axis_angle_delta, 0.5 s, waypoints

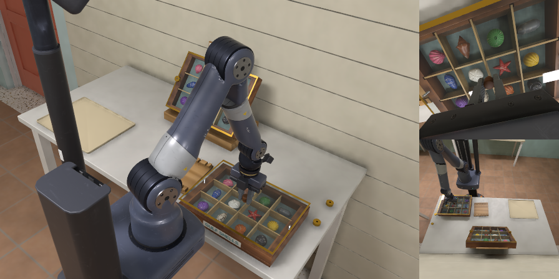R 386 -92 878, -1 1 -100, 1 -100 -1, 21. Base. Camera -450 -535 1840, 64 46 -61, 60 -80 3

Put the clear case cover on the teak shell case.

position: 0.0 0.1 -0.9; gripper: 1.2
base: 0.0 0.0 0.0
